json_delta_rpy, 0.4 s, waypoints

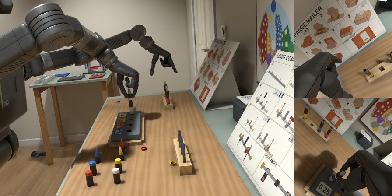R 495 98 119, -1 0 -100, 99 12 -1, 3, tips 15 33 124, 16 58 125, 6 45 63, -10 41 58, -21 41 52. L 644 417 139, 0 0 -100, -100 0 0, 71, tips 16 12 123, 16 -104 124, 6 -44 74, -10 -40 66, -22 -39 60. Base. Camera 581 -996 371, -2 97 -24, 100 0 -10

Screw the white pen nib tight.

{"right": {"position": {"x": 0.5, "y": 1.1, "z": -0.5}, "rotation": {"roll": -0.2, "pitch": -0.1, "yaw": -53.0}, "grip": 0.00, "thumb": {"thumb_x": 3.0, "thumb_y": 11.8, "thumb_z": -4.0}, "index": {"index_x": 1.3, "index_y": -9.3, "index_z": -3.3}, "middle": {"middle_x": 0.0, "middle_y": 0.4, "middle_z": -0.1}, "ring": {"ring_x": -0.5, "ring_y": 0.5, "ring_z": -0.4}, "little": {"little_x": 0.1, "little_y": 0.8, "little_z": -0.6}}, "left": {"position": {"x": 0.3, "y": 0.2, "z": -0.3}, "thumb": {"thumb_x": -0.1, "thumb_y": 0.1, "thumb_z": 0.0}, "index": {"index_x": -0.9, "index_y": -0.9, "index_z": -0.6}, "middle": {"middle_x": 0.0, "middle_y": 0.0, "middle_z": 0.1}, "ring": {"ring_x": -0.1, "ring_y": 0.0, "ring_z": -0.1}, "little": {"little_x": 0.4, "little_y": -0.1, "little_z": -0.6}}, "base": {"forward": 0.0, "left": 0.1, "turn_left": 0.0}}
